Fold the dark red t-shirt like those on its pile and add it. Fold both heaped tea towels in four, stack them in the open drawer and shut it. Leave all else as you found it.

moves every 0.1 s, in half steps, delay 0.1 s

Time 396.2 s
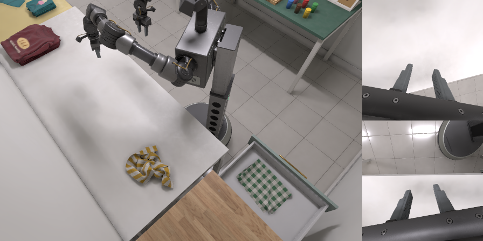C561 R423778557490599497582507443045e466688606 L358780513489599497474500597042e409705470

L501500498 B500500567
B500500573
L501500496 B500500577
R501498498 B500500581
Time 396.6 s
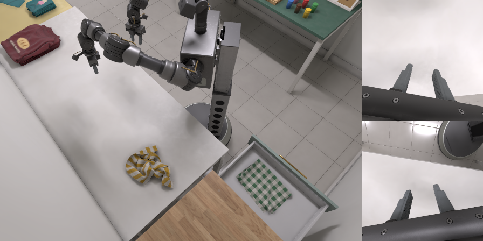C561 R414778534490599495592507461045e447688592 L360781479490599495455500589042e418705446

B500500584
B500500586
L501498498 B500500586
B500500587
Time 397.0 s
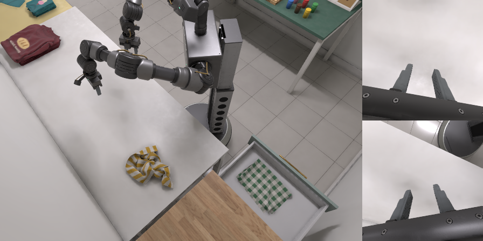C561 R411778506492599493598507484045e429688570 L372781439491599493435500576042e436705422

B500500586
L502500501 B500500584
B500500582
B500500577
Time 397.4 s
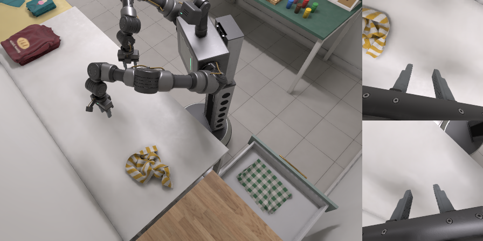C561 R414778482493599492600507505045e419688551 L390781408493599491420500560042e453705407

B500500571
B500500566
B500500560
R499500502 L499498502 B500500553
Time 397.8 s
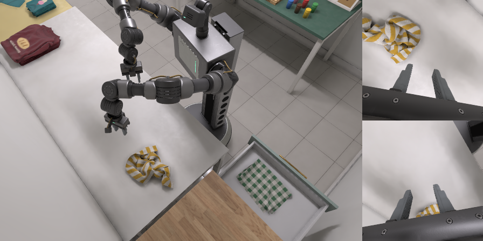C561 R422778457495599490596507527045e411688523 L415781380495599490409500541042e480705392

B500500545
L497500503 B500500537
R499500504 L497500503 B500500528
B500500519
